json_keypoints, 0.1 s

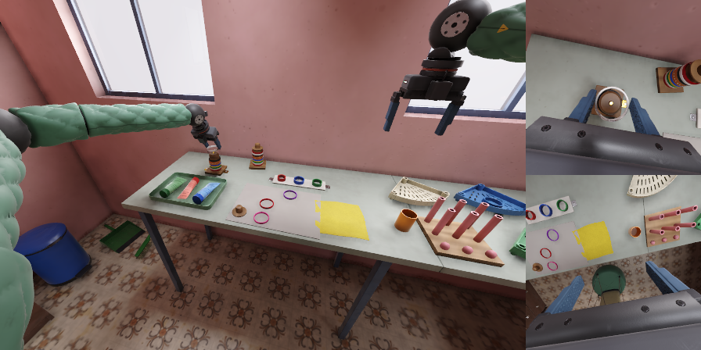R 711 -235 375, 0 0 -100, 0 -100 0, 110. L 938 482 145, 50 -2 -87, -4 -100 0, 59. Base. Camera 149 23 543, 81 21 -55, 25 -97 0
{"right": {"points": [710.9, -234.8, 494.5, 710.7, -170.0, 374.4, 710.6, -300.0, 374.6]}, "left": {"points": [878.3, 484.4, 249.2, 936.3, 442.5, 145.1, 939.5, 521.4, 145.1]}, "base": [0.0, 0.0, 0.000]}

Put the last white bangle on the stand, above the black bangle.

{"right": {"points": [710.8, -234.5, 494.5, 710.7, -169.6, 374.5, 710.7, -299.6, 374.6]}, "left": {"points": [878.4, 485.0, 237.2, 936.5, 444.5, 133.1, 939.5, 520.8, 133.1]}}
